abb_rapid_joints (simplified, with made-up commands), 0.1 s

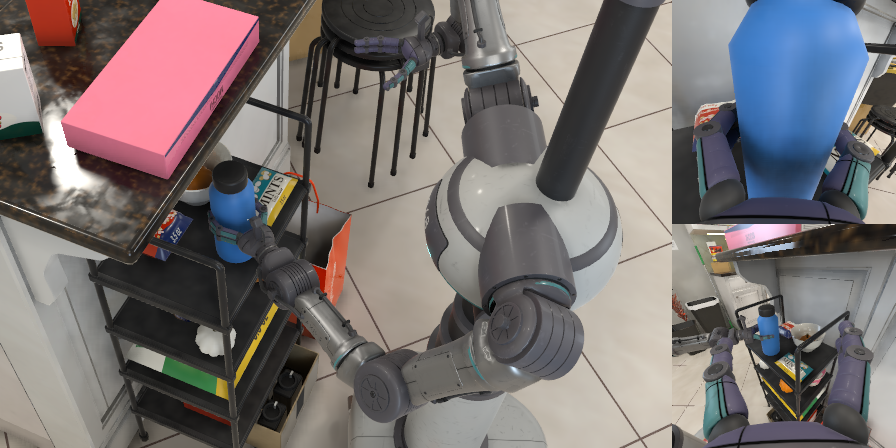R joints 161 36 -82 136 71 -102 -89, 188 -326 930, 90 44 -7, 44 -90 0, 83, tips 0 -50 96, 8 49 97, -8 49 97. L joints 32 -2 123 71 -163 -1 98, 405 -152 771, 60 -80 0, -80 -60 0, 60, tips 0 40 96, 8 -32 97, -8 -31 97. Torso joints 203. Camera 297 669 1812, -4 -61 -79, -100 0 6
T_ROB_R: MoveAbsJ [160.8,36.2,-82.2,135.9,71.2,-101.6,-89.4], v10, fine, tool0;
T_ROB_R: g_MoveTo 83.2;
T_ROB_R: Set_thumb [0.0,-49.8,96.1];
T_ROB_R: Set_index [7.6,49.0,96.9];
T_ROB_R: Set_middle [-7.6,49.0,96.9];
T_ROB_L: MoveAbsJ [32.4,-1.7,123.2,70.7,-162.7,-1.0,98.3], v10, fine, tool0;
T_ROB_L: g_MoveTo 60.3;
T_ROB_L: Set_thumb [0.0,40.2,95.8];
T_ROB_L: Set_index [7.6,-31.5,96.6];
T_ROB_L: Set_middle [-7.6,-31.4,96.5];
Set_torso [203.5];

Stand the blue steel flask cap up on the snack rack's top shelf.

T_ROB_L: MoveAbsJ [31.9,-2.5,122.8,67.0,-162.8,4.8,97.8], v150, fine, tool0;
T_ROB_L: g_MoveTo 45.7;
T_ROB_L: Set_thumb [0.0,-4.1,85.3];
T_ROB_L: Set_index [7.6,4.7,85.6];
T_ROB_L: Set_middle [-7.6,3.5,86.1];
